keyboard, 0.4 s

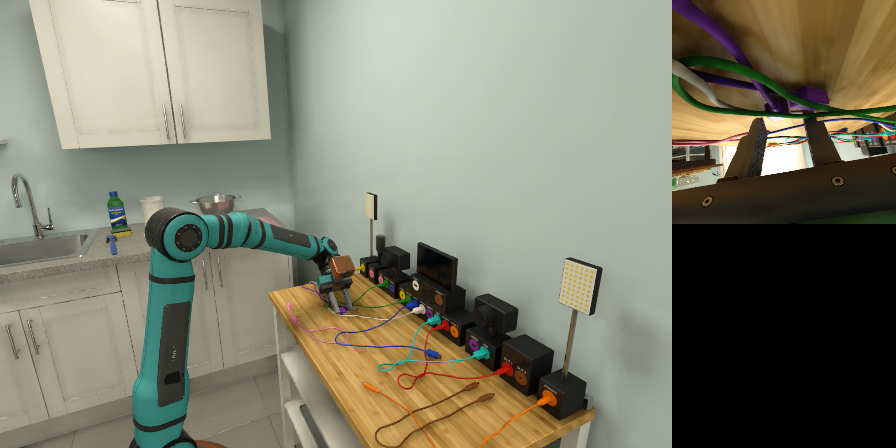R 9 601 1101, 30 65 -70, 92 0 39, 37. Camera 1482, -1 27 96, 100 3 0

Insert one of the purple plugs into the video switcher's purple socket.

> d2 w4
